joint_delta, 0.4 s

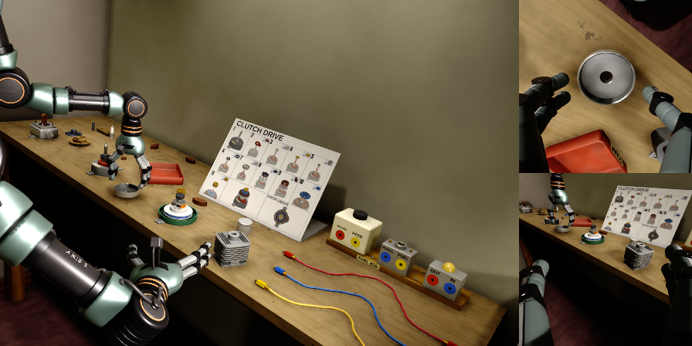R joints -4 32 51 -49 84 135, 406 -323 137, 49 87 -7, 87 -48 14, 126, tips 0 -75 146, 12 74 147, -12 74 147. L joints 7 1 83 1 -89 -39, 458 242 54, 0 0 -100, -78 62 0, 83, tips 0 52 146, 12 -48 147, -12 -48 147. Torso joints 945. Base. Camera 131 -1049 599, 49 80 -33, 87 -46 17

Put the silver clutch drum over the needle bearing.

R501500499500500500500 L496498493498512500499t500498500i500499500m500499500 B500500500
